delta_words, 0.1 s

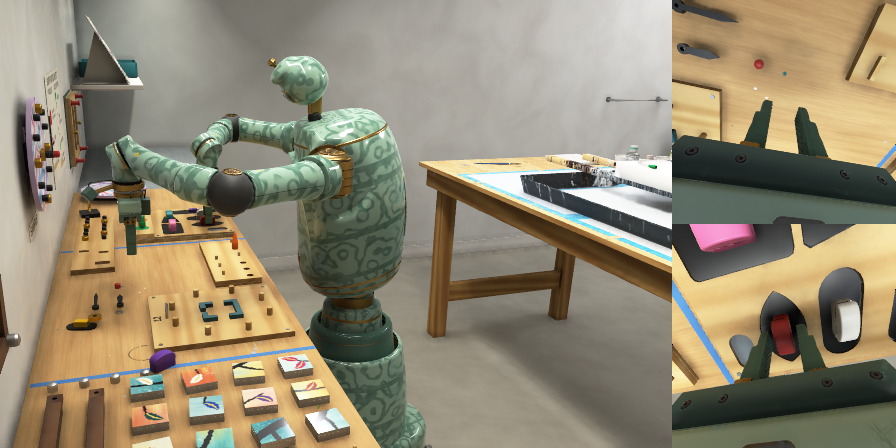R -371 522 1798, -1 100 0, -32 0 95, 31. L -454 464 1347, -1 100 0, -33 0 94, 30. Base. Camera 557, 1 28 96, 100 -3 0

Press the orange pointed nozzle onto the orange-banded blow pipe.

R left 1 up 2 L right 0 B500500500
